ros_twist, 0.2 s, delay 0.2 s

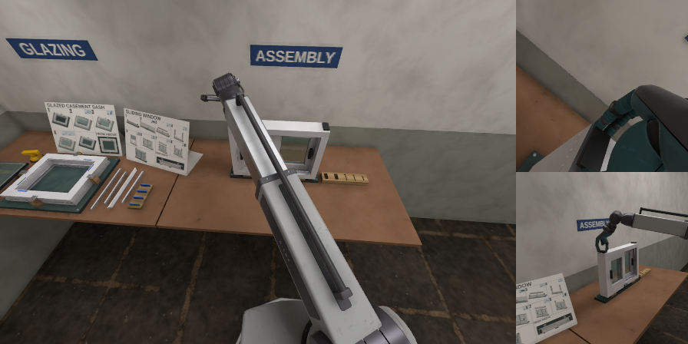R 790 358 363, 0 0 -100, 100 2 0, 46, tips 15 15 122, 24 76 123, 7 76 123, -8 28 65, -17 31 57. Base. Head 5 48. Camera 33 179 873, 67 6 -74, 9 -100 0

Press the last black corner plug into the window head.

twist: {linear: {x: 0.000, y: 0.000, z: 0.000}, angular: {x: 0.00, y: 0.00, z: 0.00}}
gripper: {position: 0.048}
thumb: {thumb_x: -0.006, thumb_y: -0.072, thumb_z: 0.011}
index: {index_x: 0.004, index_y: 0.047, index_z: 0.005}
middle: {middle_x: 0.000, middle_y: 0.028, middle_z: 0.004}
ring: {ring_x: 0.001, ring_y: 0.000, ring_z: 0.011}
little: {little_x: 0.000, little_y: 0.000, little_z: 0.000}
cmd_vel: {linear: {x: 0.000, y: 0.000}, angular: {z: 0.00}}
head: {pan: 0.00, tilt: 0.00}
